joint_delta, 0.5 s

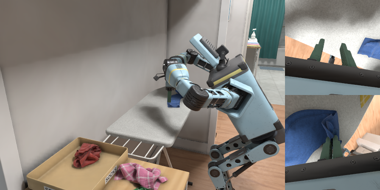R joints 150 7 -103 91 -55 111 -74, 422 -62 944, -24 -46 -85, -37 -77 52, 5. L joints 146 61 -83 116 111 -107 70, 432 294 990, 1 0 -100, 20 -98 0, 40. Torso joints 287. Base. Camera 168 1583 1466, 30 -90 -33, -95 -32 -1

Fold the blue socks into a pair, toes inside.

R513398414406529510421498 L500500500500501500500500
